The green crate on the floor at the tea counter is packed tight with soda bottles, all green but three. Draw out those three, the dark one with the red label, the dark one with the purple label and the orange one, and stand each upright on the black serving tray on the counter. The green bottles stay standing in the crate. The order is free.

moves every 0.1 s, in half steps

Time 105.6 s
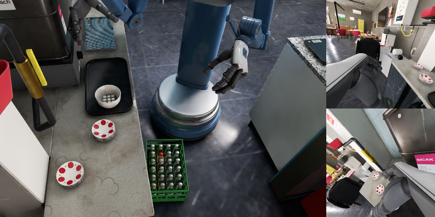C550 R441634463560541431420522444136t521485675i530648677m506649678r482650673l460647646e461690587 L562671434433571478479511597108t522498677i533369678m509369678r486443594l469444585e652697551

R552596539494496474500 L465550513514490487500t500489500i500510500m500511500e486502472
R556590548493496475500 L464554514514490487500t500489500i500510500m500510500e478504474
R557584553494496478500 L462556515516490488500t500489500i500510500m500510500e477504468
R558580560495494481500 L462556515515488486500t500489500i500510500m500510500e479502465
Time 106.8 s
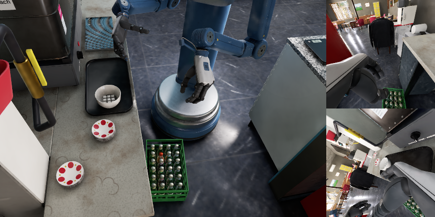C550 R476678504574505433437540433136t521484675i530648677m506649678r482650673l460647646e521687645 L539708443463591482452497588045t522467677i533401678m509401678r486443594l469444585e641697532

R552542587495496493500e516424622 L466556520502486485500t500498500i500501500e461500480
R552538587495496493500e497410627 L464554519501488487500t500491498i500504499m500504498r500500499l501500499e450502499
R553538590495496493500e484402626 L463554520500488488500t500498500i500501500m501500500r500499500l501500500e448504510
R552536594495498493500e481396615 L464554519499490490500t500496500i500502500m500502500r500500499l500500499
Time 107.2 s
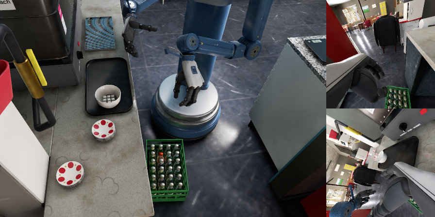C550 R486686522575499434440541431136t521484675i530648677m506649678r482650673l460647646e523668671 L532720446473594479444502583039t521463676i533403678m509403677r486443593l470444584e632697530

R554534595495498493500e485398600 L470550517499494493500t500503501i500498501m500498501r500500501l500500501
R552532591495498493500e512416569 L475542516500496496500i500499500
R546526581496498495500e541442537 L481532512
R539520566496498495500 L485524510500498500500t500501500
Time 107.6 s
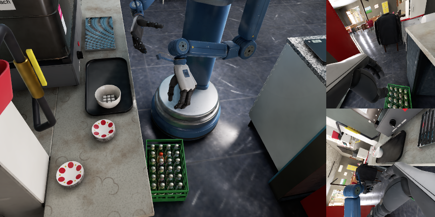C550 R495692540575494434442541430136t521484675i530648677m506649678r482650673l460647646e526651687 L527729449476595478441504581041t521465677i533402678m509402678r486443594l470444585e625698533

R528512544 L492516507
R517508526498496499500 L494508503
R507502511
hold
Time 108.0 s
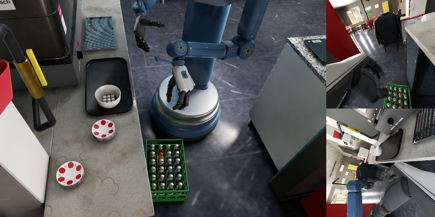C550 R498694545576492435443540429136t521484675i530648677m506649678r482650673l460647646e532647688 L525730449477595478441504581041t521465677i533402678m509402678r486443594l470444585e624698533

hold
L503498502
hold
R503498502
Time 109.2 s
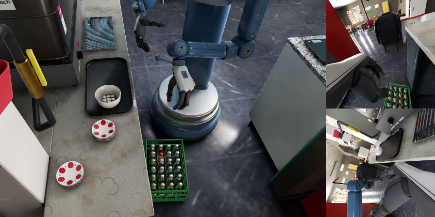C550 R499694545576492436443540428136t521484675i530648677m506649678r482650673l460647646e532647688 L526731450477595478441504581041t521465677i533402678m509402678r486443594l470444585e624698534

R503528499e500530500 L502526501e498532499
R503536499e499542502 L502538501e500542500
R502542501e501544498 L502544501e500542500
R503552502e500548496 L503552502e501544503
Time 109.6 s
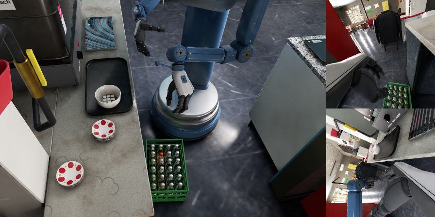C550 R499703545576492435443540428136t521484675i530649677m506649678r482650673l460647646e532655688 L526740450477595478441504581041t521465677i533402678m509402678r486443594l470444585e624706534

R502550501e499548497 L503550502e501544503
R502544501e498546499 L502544501e499544502
R502542501e500544500 L502540501e498544499
R503542502e500544500 L502540501e498544499
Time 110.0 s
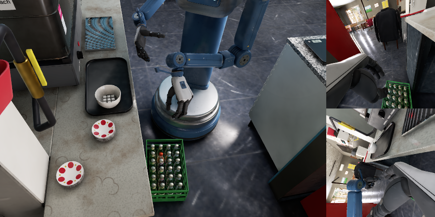C550 R499713545576492436443540428136t521484675i530648677m506649678r482650673l460647646e532664687 L526750450477595478441504581041t521465677i533402678m509402678r486443594l470444585e624715534

R502542501e500544500 L502542501e500544500
R502540501e499542502 L502540501e498544499
R502540501e500544500 L502540501e498544499
R503542502e500544500 L502540501e498544499
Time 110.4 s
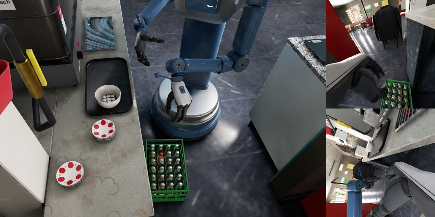C550 R499722545576492436443540428136t521484675i530648677m506649678r482650673l460647646e532673687 L526759450477595478441504581041t521465677i533402678m509402678r486443594l470444585e624724534

R502542501e500544500 L502542501e500544500
R502542501e500544500 L502542501e500544500
R502540501e500544500 L502542501e500544500
R502542501e500544500 L502542501e500544500
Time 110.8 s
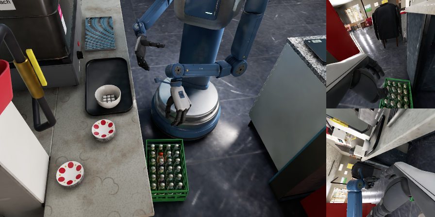C550 R499731545576492436443540428136t521484675i530648677m506649678r482650673l460647646e532683687 L526768450476595478441504581041t521465677i533402678m509402678r486443594l470444585e624733534

R502542501e499544502 L502540501e500544500
R502542501e499544502 L502540501e498544499
R503542502e500544500 L502542501e500544500
R503540502e500542500 L502540501e498544499
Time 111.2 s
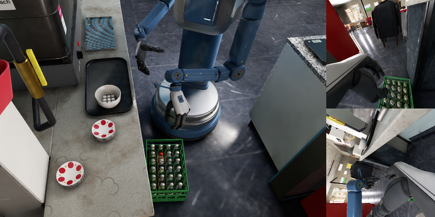C550 R499740545576492436443540428136t521484675i530648677m506649678r482650673l460647646e532692687 L526777450477595478441504581041t521465677i533402678m509402678r486443594l470444585e624742534

R502532501e498540503 L502532501e499544497
R502522501e498530503 L502520501e498534496
L502510501e499516497
hold
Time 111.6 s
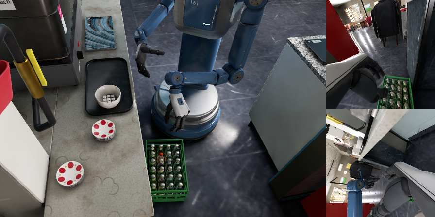C550 R499744545576492436443540428136t521484675i530648677m506649678r482650673l460647646e532698688 L526781450476595478441504581041t521465677i533402678m509402678r486443594l470444585e624749534

hold
hold
hold
L502498501
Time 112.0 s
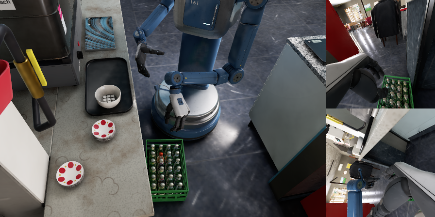C550 R499744545576492435443540428136t521484675i530648677m506649678r482650673l460647646e532698688 L526781450476595478441504581041t521465677i533402678m509402678r486443594l470444585e624749534

R502504501 L502502501
R502512501e500514500 L502512501e498514499
R502524501e500528500 L502524501e498528499
R502534501e499538502 L502534501e498540499
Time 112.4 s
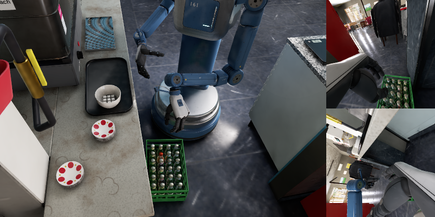C550 R499748545576492435443540428136t521484675i530648677m506649678r482650673l460647646e532701688 L526785450477595478441504581041t521465677i533402678m509402678r486443594l470444585e624752534

R502542501e500544500 L502542501e499542502
R502552501e500550496 L502552501e501544503
R502554501e500550496 L502554501e501544503
R502548501e499546497 L502548501e500544500
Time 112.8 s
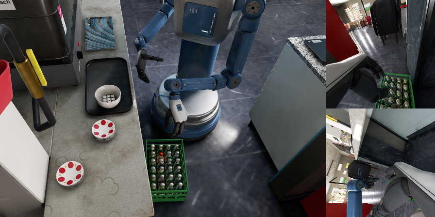C550 R499759545576492436443540428136t521484675i530648677m506649678r482650673l460647646e532710687 L526796450477595478441504581041t521465677i533402678m509402678r486443594l470444585e624761534

R502542501e500544500 L502542501e500544500
R502542501e500544500 L500540500e498544499
R502542501e500544500 L500542500e498544499
R502540501e499544502 L502540501e498544499
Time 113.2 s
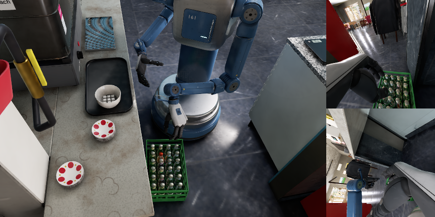C550 R499768545576492436443540428136t521484675i530648677m506649678r482650673l460647646e532719687 L526805450477595478441504581041t521465677i533402678m509402678r486443594l470444585e624770534

R502540501e499544502 L502540501e500544500
R502542501e498544499 L502542501e500544500
R502544501e500546500 L502544501e500544500
R502544501e500546500 L502542501e500544500
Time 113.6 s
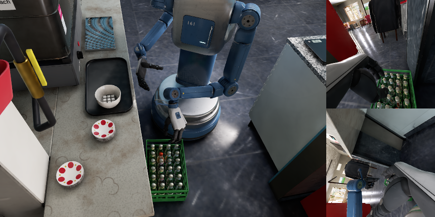C550 R499777545576492436443540428136t521484675i530648677m506649678r482650673l460647646e532728687 L526814450477595478441504581041t521465677i533402678m509402678r486443594l470444585e624779534

R502542501e500544500 L502540501e498544499
R502542501e500544500 L500540500e498544499
R500542500e500544500 L500542500e498544499
R500542500e500544500 L502542501e499544502
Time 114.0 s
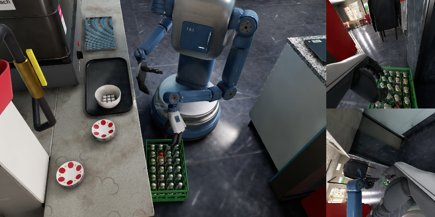C550 R499786545576492435443540428136t521484675i530649677m506649678r482650673l460647646e532738687 L526823450477595478441504581041t521465677i533402678m509402678r486443594l470444585e624788534

R502542501e500544500 L502542501e500544500
R502540501e499542502 L502540501e498544499
R502534501e498540503 L502534501e499544497
R502522501e498532503 L500522500e498536496
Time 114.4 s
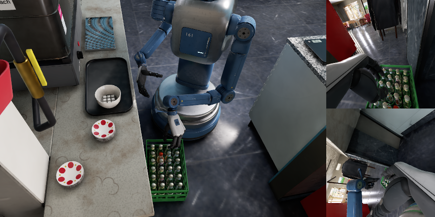C550 R499794545576492435443540428136t521484675i530649677m506649678r482650673l460647646e532747688 L526831450476595478441504581041t521465677i533402678m509402678r486443594l470444585e624797534

R502512501e501518503 L500512500e498520496
R502502501
hold
hold
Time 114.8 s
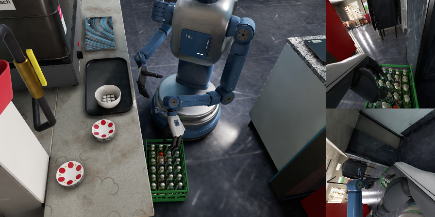C550 R499795545576492435443540428136t521484675i530648677m506649678r482650673l460647646e532749688 L526832450476595478441504581041t521465677i533402678m509402678r486443594l470444585e624800533

hold
L501500503
L495506504498496499500
L489516507499494497500
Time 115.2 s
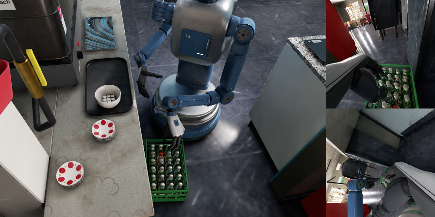C550 R499795545576492435443540428136t521484675i530648677m506649678r482650673l460647646e532749688 L525833450477595477440505580041t521465677i533402678m509402678r486443594l470444585e623800534

L479538513498490495500
L472556516498484492500
L468580521498482492500e441496515
L469594519498486492500e452494491
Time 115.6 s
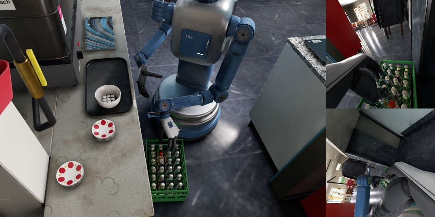C550 R499795545576492435443540428136t521484675i530648677m506649678r482650673l460647646e532749688 L520847453485596475432509573042t521465677i533402678m509402678r486443594l470444585e614800537

L479604513498490495500e470492476
L489604507499494497500e482492467
L497594505e494492467
L501578503502500501500e494496478
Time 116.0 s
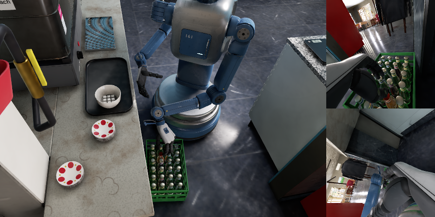C550 R499795545576492435443540428136t521484675i530648677m506649678r482650673l460647646e532749688 L517865454489595472430512570042t521465677i533402678m509402678r486443594l470444585e609798531

L502552501e495498493
L501530503e496500500
L502512501
L502504501
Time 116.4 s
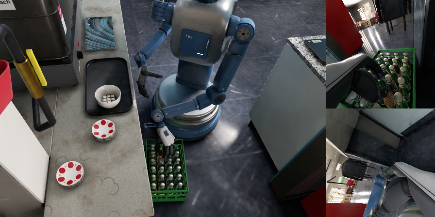C550 R499795545576492435443540428136t521484675i530648677m506649678r482650673l460647646e532749688 L518874454488596473430511570042t521465677i533402678m509402678r486443594l470444585e608798530

hold
hold
hold
hold
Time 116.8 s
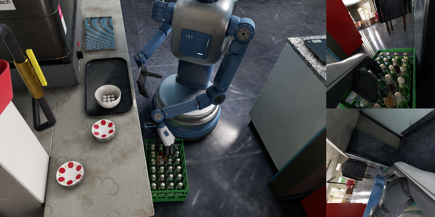C550 R499795545576492435443540428136t521484675i530648677m506649678r482650673l460647646e532749688 L518874455488596473430511570042t521465677i533402678m509402678r486443594l470444585e608798530

L498498499
hold
L498498499
hold
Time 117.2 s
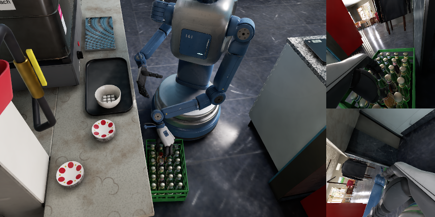C550 R499795545576492435443540428136t521484675i530648677m506649678r482650673l460647646e532749688 L517874454488596473430511570042t521465677i533402678m509402678r486443594l470444585e608798530

hold
L499500493e498498487
L501502482e500494472
L503506467e499490458
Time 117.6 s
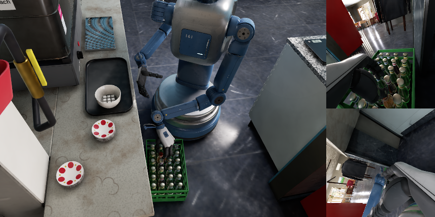C550 R499795545576492435443540428136t521484675i530648677m506649678r482650673l460647646e532749688 L517874452488596473430511570042t521465677i533402678m509402678r486443594l470444585e607797528

L502510455e494488458
L502520455
L503530467t500498500i500501500m500502500
L501534482t500495500i500504500m500505500e488492477
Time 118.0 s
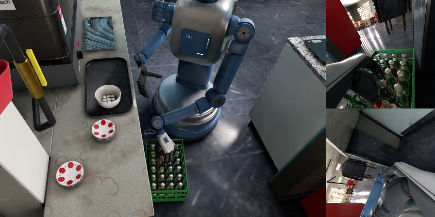C550 R499795545576492435443540428136t521484675i530648677m506649678r482650673l460647646e532749688 L517879444488596474430511570041t521464677i533402678m509402678r486443594l470444585e605795521

L501532494m500505500e491490472
L503526499t500496500i500504500m500505500e493492480
L502518501t500496500i500504500m500505500e494496494
Lt500501500i500504500m500505500e496500500
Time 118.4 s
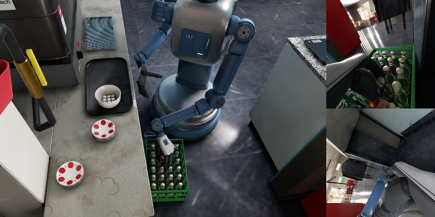C550 R499795545576492435443540428136t521484675i530648677m506649678r482650673l460647646e532748688 L517885443488596473430511570029t522459677i533408678m509409678r486443594l470444585e604793517

Li500504500m500505500
L502498501i500504500m500505500
Li500504500m500505500
Li500504500m500501500
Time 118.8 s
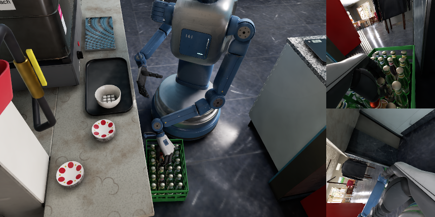C550 R499795545576492435443540428136t521484675i530648677m506649678r482650673l460647646e532749688 L517885444488596473430511570026t522462677i533413678m509415678r486443594l470444585e604793517

Li500504500m500499500
Li500504500
Li500504500
Lt500498500i500499500m500501499
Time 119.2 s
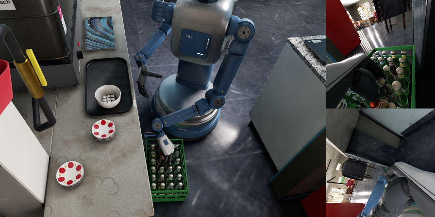C550 R499795545576492435443540428136t521484675i530648677m506649678r482650673l460647646e532749688 L517885444488596473430511570024t522461677i534417678m509414678r486443594l470444585e604793517

Lt501487497i499504498m500506497r500500498l500500498
Lt501480495i498508497m499510496r500500496l501500496
L500498500t501478494i498511497m499511496r500500496l501499496
Lt502476493i498512496m499512495r500500496l501499496
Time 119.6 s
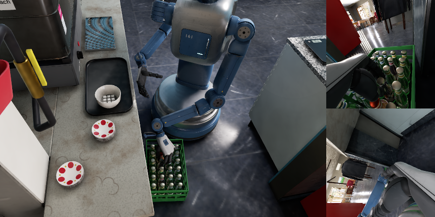C550 R499795545576492435443540428136t521484675i530648677m506649678r482650673l460647646e532749688 L517885444488596473430511570020t521458676i533418678m508416678r486443590l470444581e604793517

Lt503474491i498512495m500513494r500500496l501499496
Lt503473491i498513495m500514494r500500496
Lr500499496l500499497
L500490500r500499496l500499497
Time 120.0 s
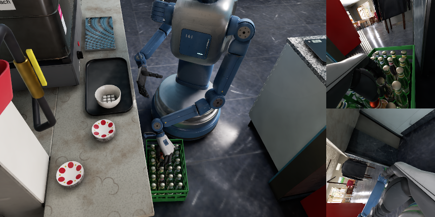C550 R499795545576492435443540428136t521484675i530648677m506649678r482650673l460647646e532749688 L517885444488596473430511570019t521457676i534419677m509416678r486443585l470442577e604793517

L500480500
L500464500t503471491i497513495m499515493r499499497l500499497
L500452500r499499497l500499497
L501430498t503469490i497514495m498516493r499498498
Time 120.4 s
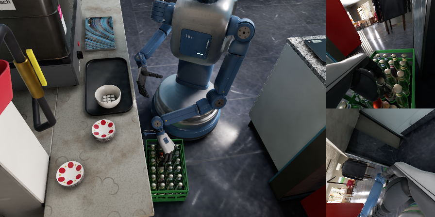C550 R499795545576492436443540428136t521484675i530648677m506649678r482650673l460647646e532749688 L517879444488596473430511570019t521457676i533419677m510415678r486442581l469441573e606794517

L501412498t504466488i497516494m498518492r500498499e521500487
L498394499t505462486i497518493m498520491r500498499e520498481
L498386499r500498499e516498479
L499382497e511496481
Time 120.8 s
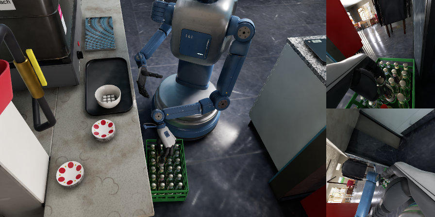C550 R499795545576492436443540428136t521484675i530649677m506649678r482650673l460647646e532749688 L517856444488596473430511570018t521457676i534420677m507416678r486439580l469441572e611794515

L499382497e505494480
L499382497e499490477
L498382499e495490472
L498380496500504500500e497488469
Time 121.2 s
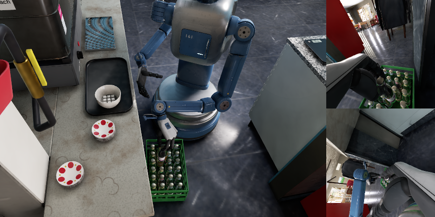C550 R499795545576492436443540428136t521484675i530648677m506649678r482650673l460647646e532749688 L517835444488596473430510570017t521457676i534420677m507416678r486439580l469441572e613792510

L498382496499510502500e503486467
L496380495500518504500e513484461
L494382494502526505500e520482456
L492390493501532507500e526482455
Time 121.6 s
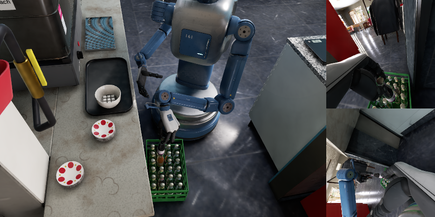C550 R499795545576492436443540428136t521484675i530648677m506649678r482650673l460647646e532749688 L516809443481595476441508580017t521457676i534420677m507416678r486439580l469441572e615789503

L492398493501536510500e530480455
L492410493503536511500e535480458
L491416492503536511500e533480461
L490418494503538511500e530480464
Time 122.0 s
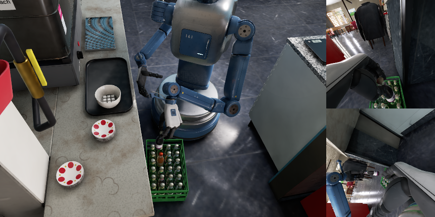C550 R499795545576492436443540428136t521484675i530648677m506649678r482650673l460647646e532749688 L513791442470594484463504593017t521457676i534420677m507416678r486439580l469441572e621785494

L490418497504538509500e526478462
L487406499504536509500e512472459
L484394505504534509500e496468454
L482386511503530506500e479462447
